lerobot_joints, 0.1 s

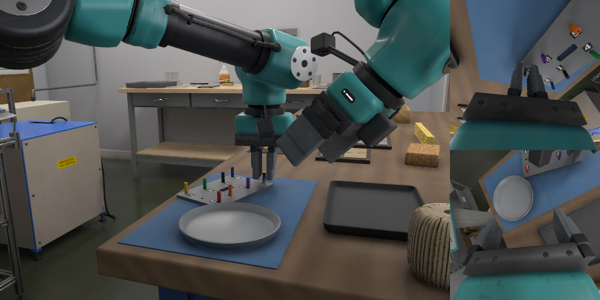R joints -4 48 71 25 68 89, 703 -133 113, -13 67 -73, 98 -1 -18, 94. L joints -19 75 39 -20 74 -132, 824 17 31, 0 0 -100, -39 92 0, 13. Camera 249 -349 224, 77 60 -22, 62 -79 -2
{"right_j1.pos": -4.0, "right_j2.pos": 48.5, "right_j3.pos": 71.4, "right_j4.pos": 24.9, "right_j5.pos": 68.5, "right_j6.pos": 88.8, "right_grip.pos": 100, "left_j1.pos": -18.7, "left_j2.pos": 74.8, "left_j3.pos": 39.2, "left_j4.pos": -19.8, "left_j5.pos": 73.7, "left_j6.pos": -131.5, "left_grip.pos": 14}

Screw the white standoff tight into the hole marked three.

{"right_j1.pos": -4.0, "right_j2.pos": 48.5, "right_j3.pos": 71.4, "right_j4.pos": 24.9, "right_j5.pos": 68.5, "right_j6.pos": 88.8, "right_grip.pos": 100, "left_j1.pos": -18.7, "left_j2.pos": 74.8, "left_j3.pos": 39.2, "left_j4.pos": -19.8, "left_j5.pos": 73.7, "left_j6.pos": -105.2, "left_grip.pos": 14}
